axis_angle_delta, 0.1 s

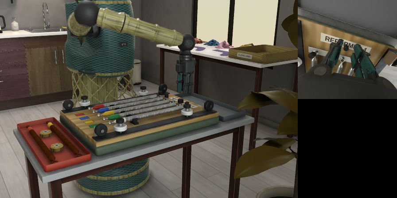R 761 -18 129, -1 -1 -100, 99 -11 -1, 34. Base. Camera 1875 -1136 556, -75 60 -29, 62 78 -1

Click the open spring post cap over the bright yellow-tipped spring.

position: 0.0 0.0 -1.5; rotation: 0.86 -0.52 0.00 0.5
base: 0.0 0.0 0.0
